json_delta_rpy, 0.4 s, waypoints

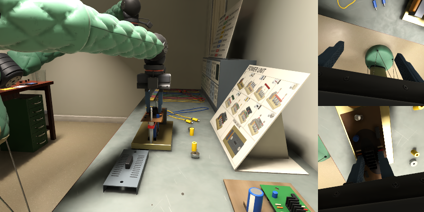R 797 4 920, 0 0 -100, 100 -5 0, 30. L 672 314 1105, 0 0 -100, 0 -100 0, 110. Camera 841 -711 1107, -4 97 -24, 100 4 1

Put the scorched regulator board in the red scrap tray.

{"right": {"rotation": {"roll": 0.2, "pitch": 0.2, "yaw": -0.2}, "grip": 0.00}, "left": {"position": {"x": 0.5, "y": 0.1, "z": -0.3}, "rotation": {"roll": 0.1, "pitch": 0.0, "yaw": 0.0}}}
